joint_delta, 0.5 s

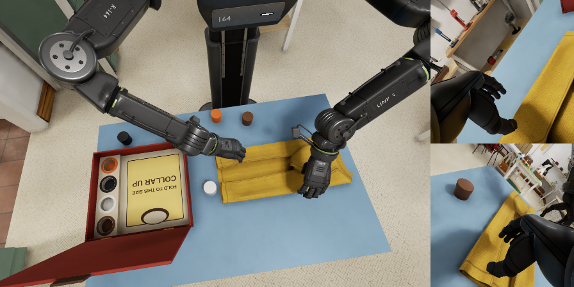R joints 88 42 -124 106 110 -25 -49, 418 -89 861, 0 0 -100, -2 100 0, 47, tips 13 10 104, 18 69 105, 3 69 105, -11 69 102, -24 71 91. L joints 85 39 -115 102 40 -44 72, 544 114 884, 0 1 -100, -95 32 1, 47, tips 11 -9 104, 19 -69 106, 3 -69 105, -11 -69 102, -23 -70 92. Torso joints 769. Base. Camera 672 -136 1529, -40 1 -91, 12 99 -4

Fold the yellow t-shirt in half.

R490498500493499505494501t500500500i500500500m500500500r500500500l500500500 L539439448450605635326499t500500501i499501499m500500500r500500500l500500500 T503
